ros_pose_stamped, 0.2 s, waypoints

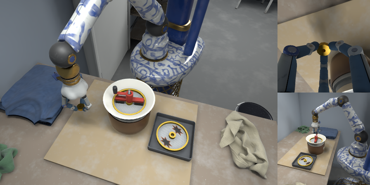R 573 -6 915, 0 0 -100, -90 43 0, 23, tips 0 -19 146, 17 10 145, -16 10 146. Base. Camera 789 416 1507, -53 -37 -76, -60 80 4
pose: {position: {x: 0.5733, y: -0.0061, z: 0.9149}, orientation: {x: -0.536, y: 0.844, z: -0.002, w: 0.000}}
gripper: {position: 0.0226}
thumb: {thumb_x: 0.0000, thumb_y: -0.0193, thumb_z: 0.1460}
index: {index_x: 0.0167, index_y: 0.0100, index_z: 0.1454}
middle: {middle_x: -0.0163, middle_y: 0.0099, middle_z: 0.1456}
base: {forward: 0.0000, left: 0.0000, turn_left: 0.000}

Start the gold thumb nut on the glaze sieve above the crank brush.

pose: {position: {x: 0.5543, y: 0.0138, z: 0.9707}, orientation: {x: -0.576, y: 0.818, z: 0.002, w: -0.003}}
gripper: {position: 0.0075}
thumb: {thumb_x: 0.0000, thumb_y: -0.0044, thumb_z: 0.1387}
index: {index_x: -0.0003, index_y: -0.0008, index_z: 0.1354}
middle: {middle_x: 0.0011, middle_y: -0.0013, middle_z: 0.1349}
base: {forward: 0.0000, left: -0.0001, turn_left: 0.000}
